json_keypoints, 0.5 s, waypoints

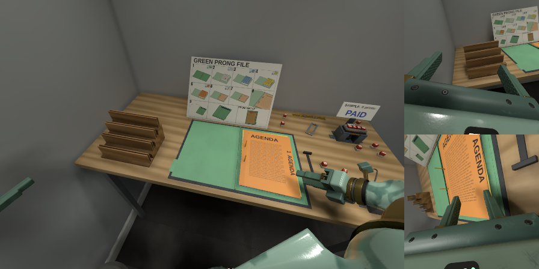R 262 -452 60, 75 22 -62, -40 -59 -70, 46. L 487 321 233, 75 -65 -7, -63 -69 -35, 110. Base. Head -22 46. Camera 143 -30 546, 65 -26 -72, -37 -93 0
{"right": {"points": [171.8, -478.4, 134.8, 275.2, -432.6, 82.9, 248.6, -471.4, 37.2]}, "left": {"points": [396.5, 398.9, 241.7, 445.8, 275.5, 210.7, 528.0, 365.5, 255.9]}, "base": [0.0, 0.0, 0.000], "head": [-0.381, 0.799]}

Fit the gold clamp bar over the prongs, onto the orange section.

{"right": {"points": [247.1, -440.0, 166.8, 352.6, -391.3, 119.3, 323.3, -434.3, 67.2]}, "left": {"points": [397.6, 399.1, 241.2, 446.9, 275.7, 210.2, 529.1, 365.7, 255.3]}, "base": [-0.1, 0.0, 0.000]}
